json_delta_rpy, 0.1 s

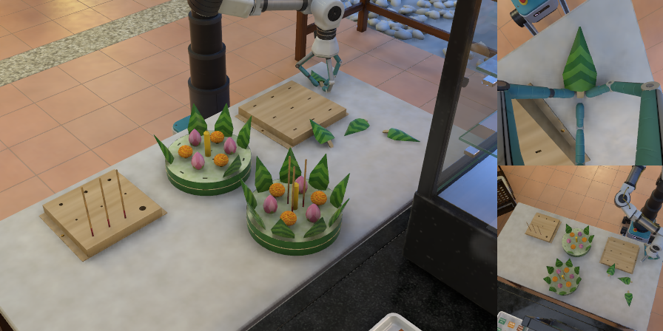R 541 54 -20, 0 0 -100, 84 54 0, 23, tips 0 -18 167, 16 9 168, -15 9 168. Base. Camera 1703 -1269 1056, -59 51 -62, 66 75 -1

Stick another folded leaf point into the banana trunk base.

{"arm": {"grip": 0.09, "thumb": {"thumb_x": 0.0, "thumb_y": 3.0, "thumb_z": 0.0}, "index": {"index_x": -2.0, "index_y": -2.0, "index_z": 0.0}, "middle": {"middle_x": 2.0, "middle_y": -1.0, "middle_z": 0.0}}}
